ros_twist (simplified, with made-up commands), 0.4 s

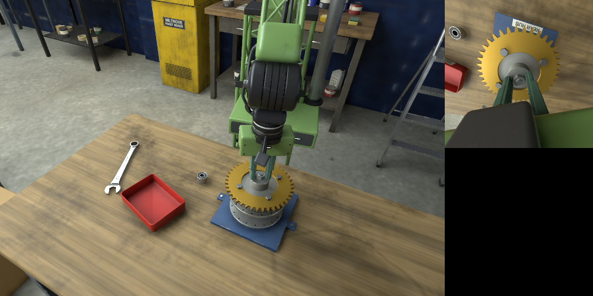R 624 64 133, 0 0 -100, -31 95 0, 26. Camera 1101 100 617, -74 -20 -64, -28 96 1

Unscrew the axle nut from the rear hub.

twist: {linear: {x: 0.000, y: 0.000, z: 0.000}, angular: {x: 0.00, y: 0.00, z: -0.01}}
gripper: {position: 0.000}
